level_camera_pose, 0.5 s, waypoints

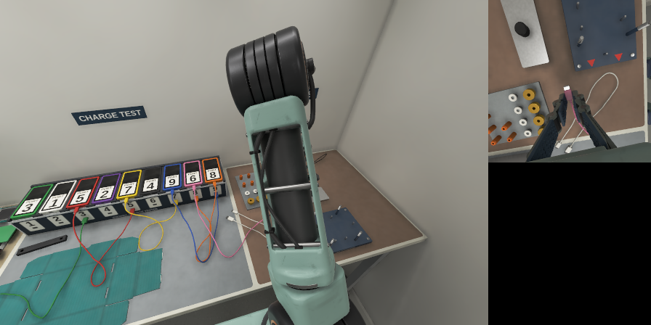R 154 627 456, 0 100 1, 31 1 -95, 15. Base. Camera 698, 0 65 76, 100 0 0
R539657364500600501531501405015 B500500500

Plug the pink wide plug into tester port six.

R511643343501600500577500436000
